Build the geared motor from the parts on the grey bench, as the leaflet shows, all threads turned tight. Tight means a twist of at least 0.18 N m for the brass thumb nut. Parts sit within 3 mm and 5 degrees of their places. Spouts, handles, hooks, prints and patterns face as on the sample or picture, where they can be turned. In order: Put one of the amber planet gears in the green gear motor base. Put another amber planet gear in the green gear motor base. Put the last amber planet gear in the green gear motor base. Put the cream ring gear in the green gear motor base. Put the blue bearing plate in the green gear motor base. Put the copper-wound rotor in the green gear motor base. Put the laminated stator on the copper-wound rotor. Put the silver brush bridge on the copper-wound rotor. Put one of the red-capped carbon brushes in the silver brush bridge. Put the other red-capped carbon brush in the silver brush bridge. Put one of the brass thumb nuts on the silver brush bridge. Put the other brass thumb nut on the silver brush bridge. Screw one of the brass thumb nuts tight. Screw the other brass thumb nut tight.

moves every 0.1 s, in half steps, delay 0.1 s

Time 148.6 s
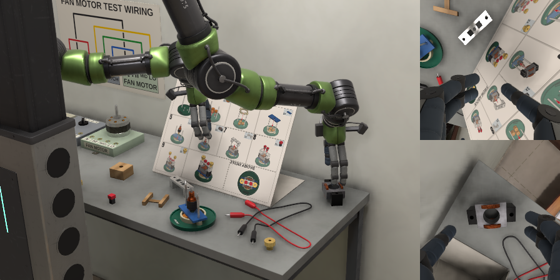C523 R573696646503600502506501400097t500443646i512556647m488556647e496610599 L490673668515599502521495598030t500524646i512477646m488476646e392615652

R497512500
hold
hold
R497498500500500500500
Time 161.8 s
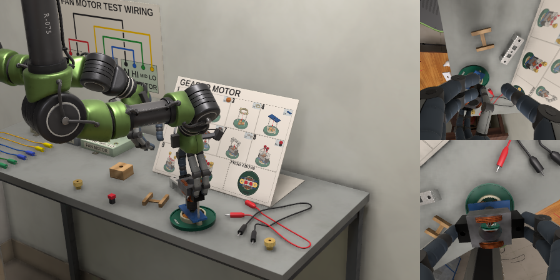C523 R481688622500600500542500409084t500449645i512551646m488551646e418617559 L457670647533594496557483580030t500524646i512477646m488476646e347614664

R497512498
R497512498
R498512499
R498512499
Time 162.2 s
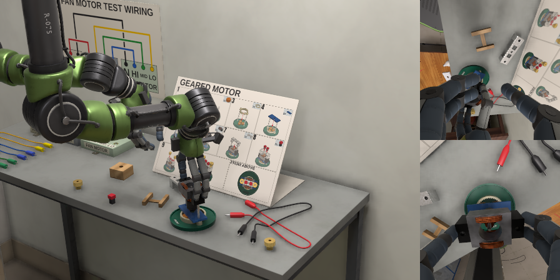C523 R481691622500600500542500409084t500449645i512551646m488551646e418617559 L457670647533594496557483580030t500524646i512477646m488476646e347614664

R498512499
R498514499
R498514499
R498514499
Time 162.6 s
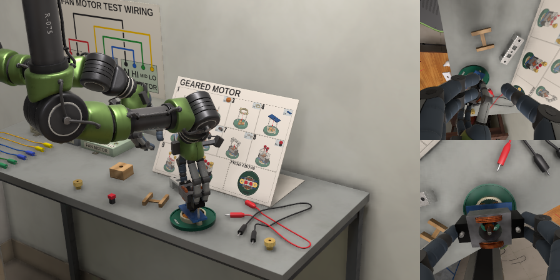C523 R481693622500600500542500409084t500449645i512551646m488551646e419617559 L457670647533594496557483580030t500524646i512477646m488476646e347614664

R497512498
R498512499
R498512499
R498512499
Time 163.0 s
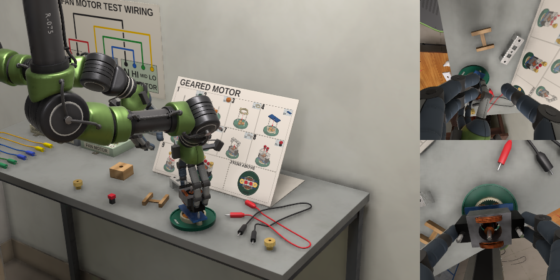C523 R481696622500600500542500409084t500449645i512551646m488551646e419617560 L457670647533594496557483580030t500524646i512477646m488476646e347614664

R498512499
R498512499
R498512499
R498512499
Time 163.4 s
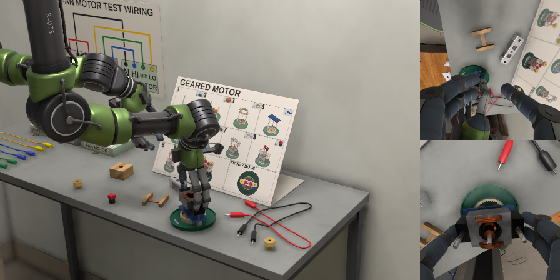C523 R481698622500600500542500409084t500449645i512551646m488551646e420617560 L457670647533594496557483580030t500524646i512477646m488476646e347614664

R498512499
R498512499
R498510499
hold
